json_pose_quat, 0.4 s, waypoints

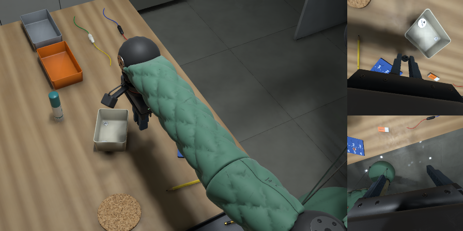R 424 -606 1080, 0 0 -100, 0 -100 0, 110. L 678 -341 866, 1 0 -100, 6 -100 0, 19. Camera 916 286 1689, -30 -57 -77, -90 42 4
{"right": {"position": [0.424, -0.606, 1.080], "rotation": [0.001, -1.000, 0.000, 0.001], "gripper": 0.110}, "left": {"position": [0.678, -0.341, 0.866], "rotation": [0.001, 1.000, 0.030, 0.004], "gripper": 0.019}}

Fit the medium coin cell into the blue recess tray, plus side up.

{"left": {"position": [0.604, -0.281, 0.847], "rotation": [-0.001, 1.000, 0.031, 0.001], "gripper": 0.018}}
